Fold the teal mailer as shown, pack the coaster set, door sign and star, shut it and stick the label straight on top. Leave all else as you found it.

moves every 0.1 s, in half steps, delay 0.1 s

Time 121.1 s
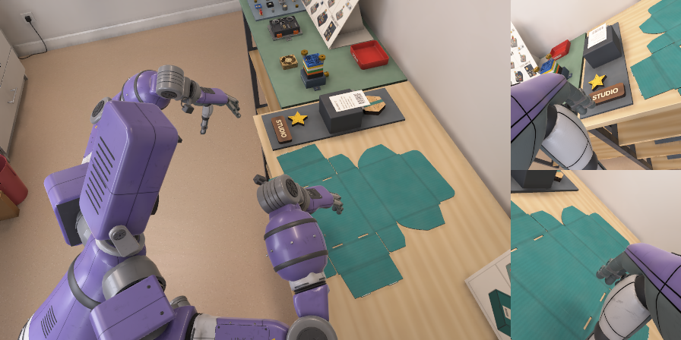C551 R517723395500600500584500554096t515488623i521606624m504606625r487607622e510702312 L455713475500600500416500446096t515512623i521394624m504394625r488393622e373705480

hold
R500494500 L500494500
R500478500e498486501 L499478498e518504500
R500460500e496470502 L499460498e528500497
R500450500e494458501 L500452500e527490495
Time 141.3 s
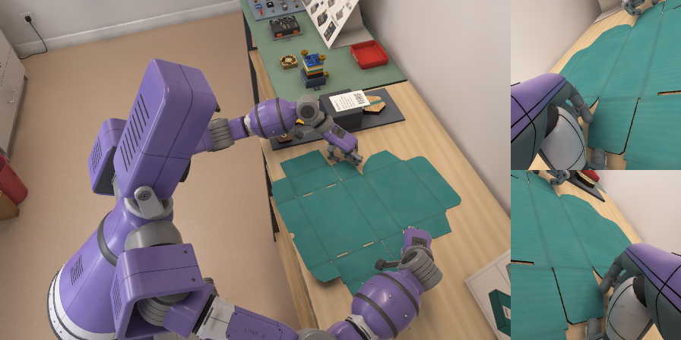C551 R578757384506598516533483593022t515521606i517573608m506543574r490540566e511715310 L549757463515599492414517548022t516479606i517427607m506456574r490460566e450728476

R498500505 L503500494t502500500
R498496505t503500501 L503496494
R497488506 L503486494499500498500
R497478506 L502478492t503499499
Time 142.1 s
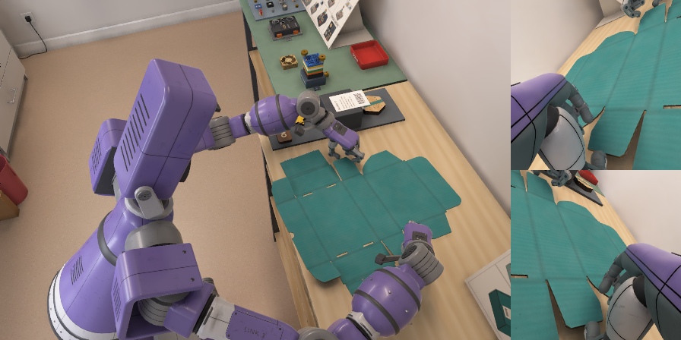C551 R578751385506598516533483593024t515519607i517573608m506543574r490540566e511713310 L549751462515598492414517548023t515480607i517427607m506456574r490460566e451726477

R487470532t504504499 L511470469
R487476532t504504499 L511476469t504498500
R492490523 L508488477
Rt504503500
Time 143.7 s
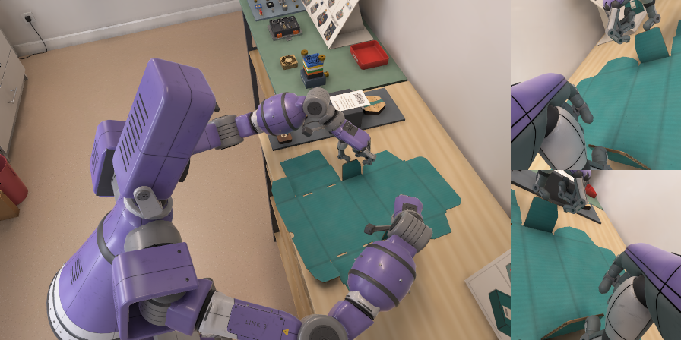C551 R573740398506598517533482593019t518524605i517573608m506543574r490540566e514708315 L554739449516598491414518548020t518477606i517427607m506456574r490460566e459722472

R489544531t499494504 L513544468t499505503
R493544529t499495502 L511548474t498505502
R492536523 L508536477
R494536514 L505536484t499501500
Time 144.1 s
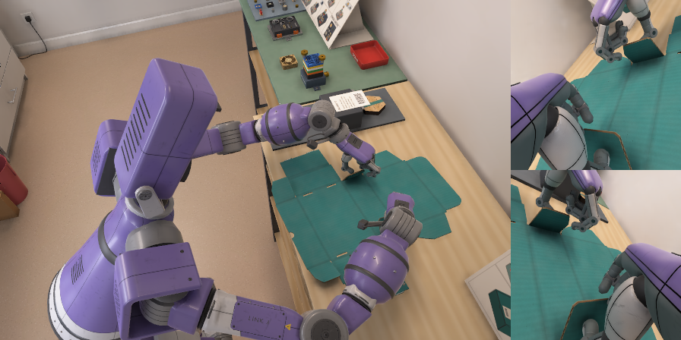C551 R570747405506599516533483593023t517520609i517573608m506543574r490540566e514712318 L557747442515599491414517548023t518480608i517427607m506456574r490460566e460725469

R496536509t500500499 L503538489
R498532505 L503532494
R499526503i500499500 L501526497t500500499
R499514503t499501499
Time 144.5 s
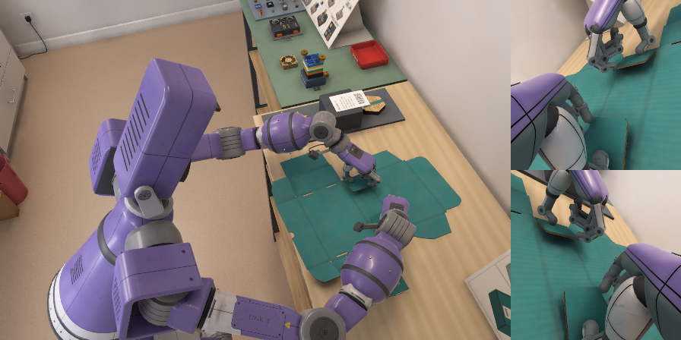C551 R569754407506598516533483593024t517520608i516573608m506543574r490540566e513715320 L557754440515598491414517548024t517480608i517427607m506456574r490460566e460728466

L500506500t500500499
hold
Lt500499500
Lt500499501
Rt500501501
hold
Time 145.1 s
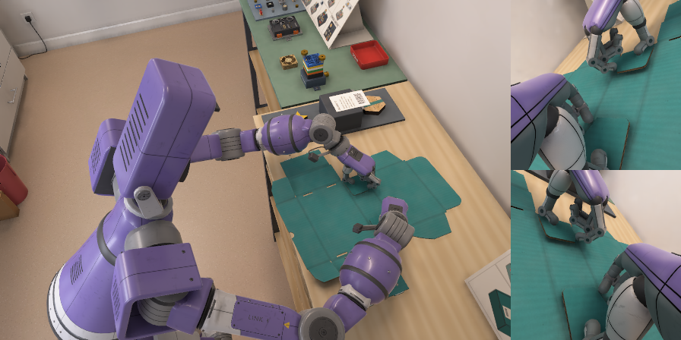C551 R569755407506598516533483593023t516520606i517572608m506543574r490540566e513716320 L557755440515598492414517548023t516479606i517427607m506456574r490460566e459729466

R503496496t500498501i500503500 L502494504t500502501i500498500
R508462482 L496460518t500503501e500478521
R510426463t499497501e506462469 L485426535
R498418440t500499500 L458420545
R484438423t500501500 L436438545500502500500t500499499
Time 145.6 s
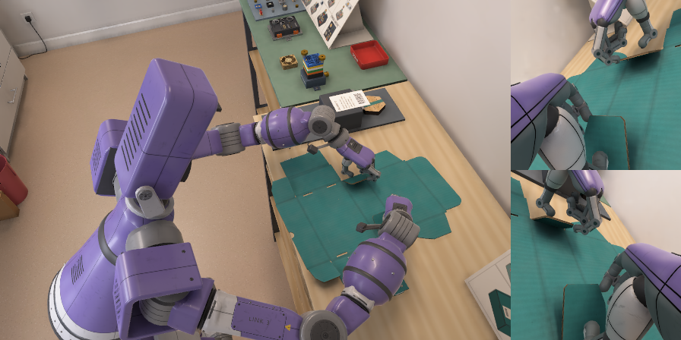C551 R571747404506598516533482593026t516519607i517575608m506543574r490540566e514712317 L556747443515598492414517548026t516482607i517425607m506456574r490460566e459725470

R471452416500496500500t500504499i500497499m500500499r500500499 L421452544500506500500t500496499i500503500m500500499r500500499
R456464421500490500500t500503499i500497500m500501500r499500500 L413464533498512501500t500497499i500502500m500500501r499500500
R438478426499478503500t500502499i500497499m500500499r500500499 L405478517499522503500t500498500i500502500m500500499r500500499
R423490432499468503500t501505499i501495499m500500497r500501498 L396490501499532503500t501495499i501505499m500500497r500499498
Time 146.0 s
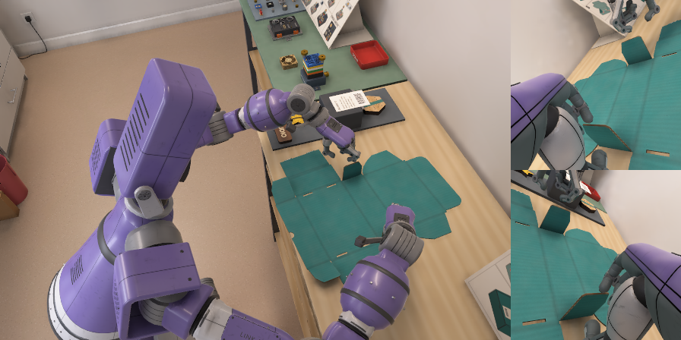C551 R565736387506598517530482594023t516521606i517573607m506544574r490540566e509708301 L541736452516598491416518552022t516479606i517427607m506456574r490460566e448723481

R418498439501464502500t500498500i500499500m500499500r500500501e463490434 L396498492499536503500t500501500i500501500m501500500r500500501
R413502440500462500500t500502500i500498500m500500499r500500499 L395502490500538500500t500498500i500502500m501500500r501500500
R415506443498462501500t500498501i499503501m500500502r500500501 L399506486500538500500t500502501i499497501m500500502r500500502
R415512450499466503500r500500501 L404512481499534503500r500500501
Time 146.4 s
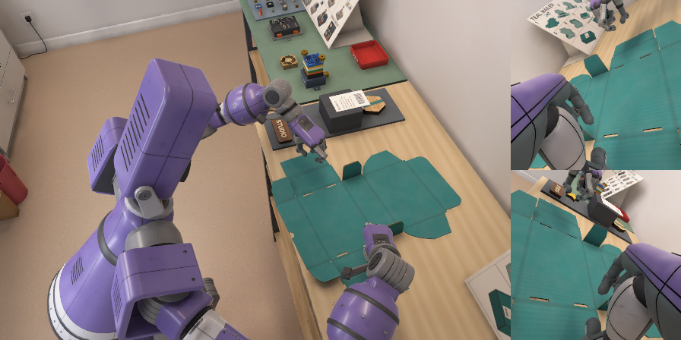C551 R547735373502598518507482598020t516522606i517570607m506543573r490540565e501706286 L519735451513598488431518570020t516478606i517430607m507456573r490460565e434725488

R423524466499480503500t500498500 L419524475499520503500
R434530478501492502500 L436530473t500501500
R461520491 L464520483498502501500
R487508498
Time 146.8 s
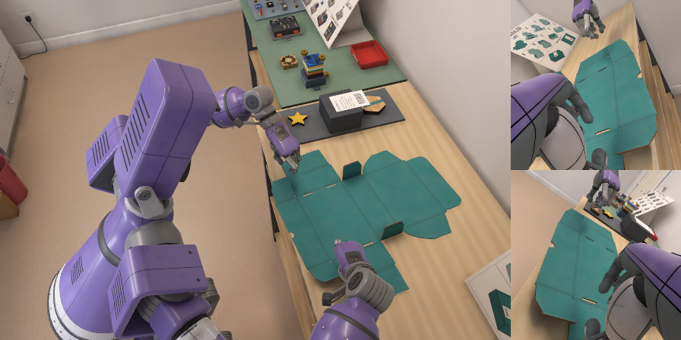C551 R531739366499598517491483598022t516521606i517573608m506543574r490540566e492705276 L501739446511599486443517580022t517479607i517427608m506456574r490460566e421727491

L502502499
hold
hold
R498504501 L500504500
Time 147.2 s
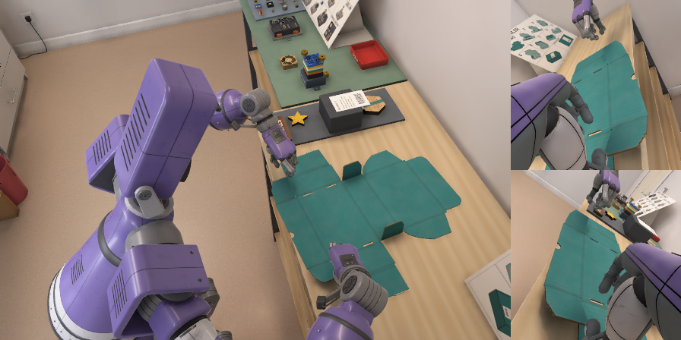C551 R529740365499598518491482598022t516521606i516573608m506543574r490540566e491705275 L500740446510598486443518580022t517479607i516427608m506456574r490460566e419728491

R499528507 L502530495
R497554511 L503554489
R497554511 L503554489
R497540506 L502540492
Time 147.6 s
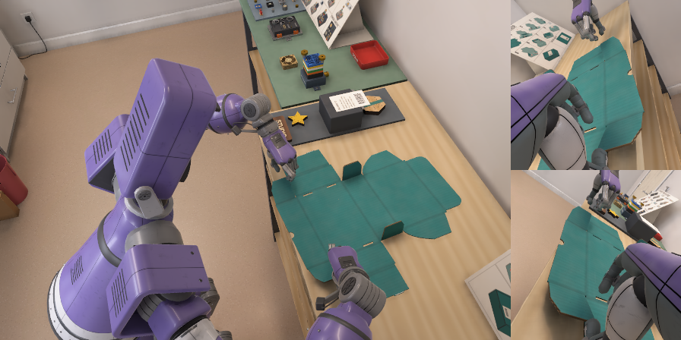C551 R529746366499598518491482598022t516521606i516573608m506543574r490540566e491707276 L500746445510598486443518580022t517479607i516427608m506456574r490460566e418730490

R497512511 L505514488
R493494517 L507496483
R494490514 L506492486
R498494508 L502494492
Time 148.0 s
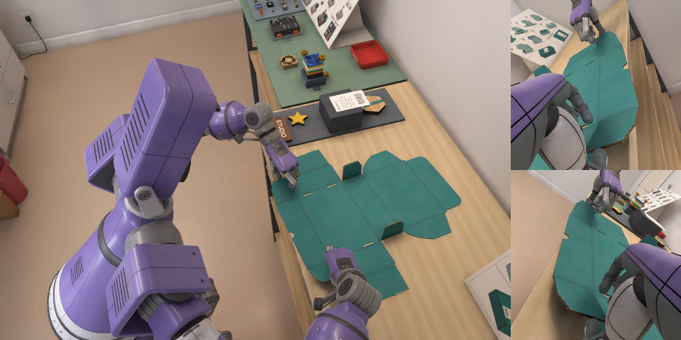C551 R528750369499598518491482598022t516521606i516573608m506543574r490540566e492709277 L501750442510598486443518580022t517479607i516427608m506456574r490460566e419732488

R496490509 L502488490
R494480514 L505478484
R492476523t501501500 L509474479
R491476525e516490514 L510474476
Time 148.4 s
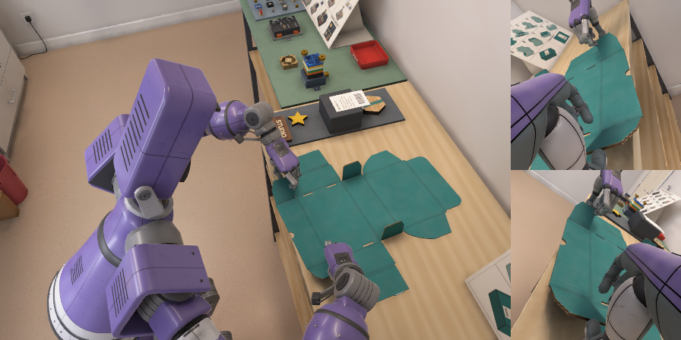C551 R527747371499598518491482598023t516521606i516573608m506543574r490540566e493709278 L502747440510598486443518580022t516479606i516427608m506456574r490460566e421732488

R488476529e517492516 L510476472
R487478532 L511480469
R487486532 L511486469
R489492531 L513490468
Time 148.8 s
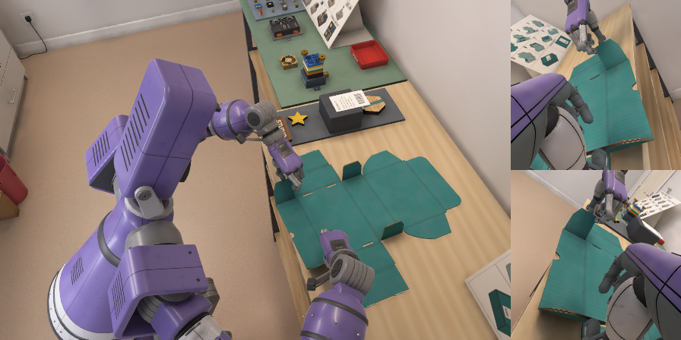C551 R525742377499598517491483598022t517521606i516573608m506543574r490540566e496708281 L504742434510598486443517580022t516479607i516427608m506456574r490460566e427731487

R489500531 L513500468t500499500
R489508531 L511508469
R489518531500500500500t500501501 L511518469
R489528531 L511528469
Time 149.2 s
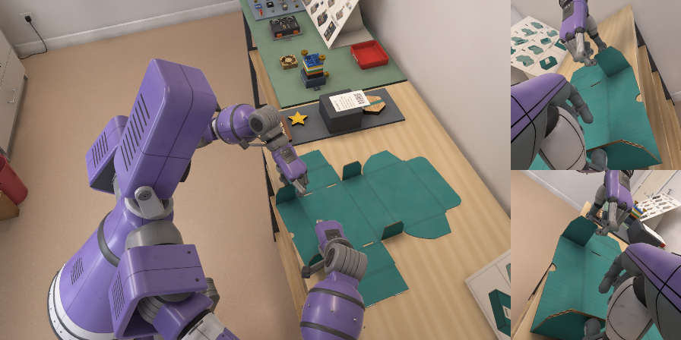C551 R523742383499598517491482598022t517521606i516573608m506543574r490540566e499709285 L506742427510598486443517580022t516479607i516427608m506456574r490460566e432732484

R491536525 L509534475
R492538523 L508538477
R494540514 L506538486t501499500
R497546506t501501500 L505544493t501499500
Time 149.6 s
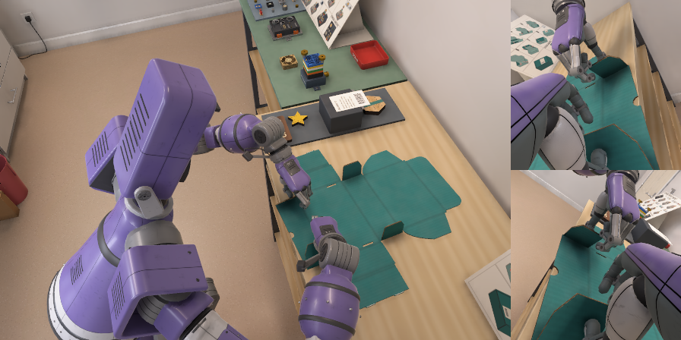C551 R520747390499598518491482598023t516521607i516573608m506545575r490540566e501713289 L509747421511598486443518580023t516479606i516427608m506456574r490460566e434736481

R500536504 L504534495t501500500
R499524503t500499500 L501524497t500501500
R498516501 L499516498
hold
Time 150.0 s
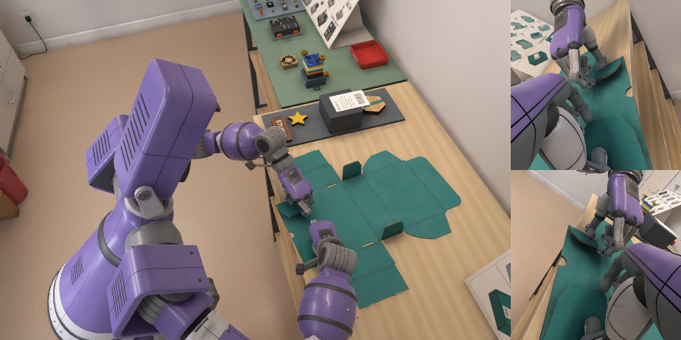C551 R520754391499598517491483598021t517522606i516573608m506544574r490540566e500716290 L509754420510598486443517580021t517478606i516427608m506456574r490460566e432739479

Rt500498501
hold
Rt500497501 Lt499502501
R502498499t500494502i500502500 L499496503
R509468486 L496462518t499502502
R516434471t500494502 L495428534500498500500
